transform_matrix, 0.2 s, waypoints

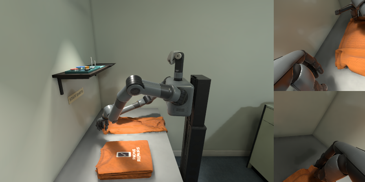R 715 -284 32, 22 -19 -96, 41 -87 27, 0, tips 15 38 124, 24 52 125, 6 53 126, -13 48 121. L 637 117 117, -1 0 -100, -90 44 1, 25, tips 17 -26 123, 25 -67 125, 6 -67 124, -14 -68 121. Base. Camera 240 998 722, 12 -95 -29, -99 -13 -2
right matrix: 0.886 0.409 0.218 0.715 0.450 -0.872 -0.192 -0.284 0.112 0.268 -0.957 0.032; gripper: 0.000; thumb: 0.015 0.038 0.124; index: 0.024 0.052 0.125; middle: 0.006 0.053 0.126; ring: -0.013 0.048 0.121
left matrix: -0.442 -0.897 -0.010 0.637 -0.897 0.442 -0.003 0.117 0.007 0.007 -1.000 0.117; gripper: 0.025; thumb: 0.017 -0.026 0.123; index: 0.025 -0.067 0.125; middle: 0.006 -0.067 0.124; ring: -0.014 -0.068 0.121
base: 0.000 0.000 0.000

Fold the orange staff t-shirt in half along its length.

right matrix: 0.884 0.404 0.235 0.715 0.453 -0.865 -0.217 -0.280 0.115 0.298 -0.948 0.035; thumb: 0.021 0.069 0.110; index: 0.022 0.034 0.117; middle: 0.006 0.042 0.120
left middle: 0.006 -0.067 0.125; ring: -0.014 -0.067 0.120
